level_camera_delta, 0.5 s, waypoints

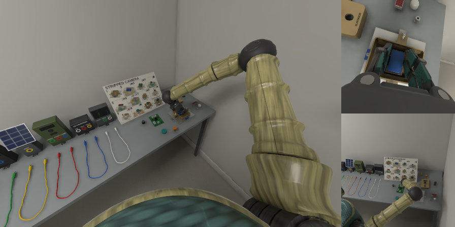R 92 611 716, 47 81 35, 60 0 -80, 42. Base. Head -14 42. Camera 653, 0 67 74, 100 0 0

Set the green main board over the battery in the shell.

R493434498500496499506
